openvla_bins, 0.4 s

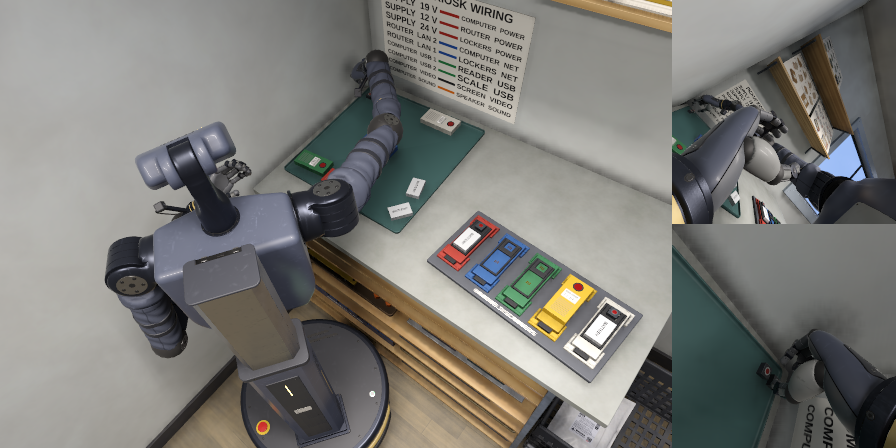R 115 -479 1692, 40 24 88, -76 -45 47, 17, tips 15 25 124, 15 69 125, 6 43 74, -10 40 66, -22 39 59. L -246 -109 1207, 81 -4 -59, -13 96 -24, 52, tips 15 -14 124, 21 -80 125, 4 -80 125, -12 -81 122, -27 -83 109. Base. Camera 1154, -15 -58 -80

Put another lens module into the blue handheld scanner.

130 139 139 128 127 127 44 128 128 128 128 128 128 128 128 128 128 128 128 128 128 128 128 128 128 128 128 128 138 128 128 128 128 128 128 128 128 128 128 128 128 128 128 128 128 128 128
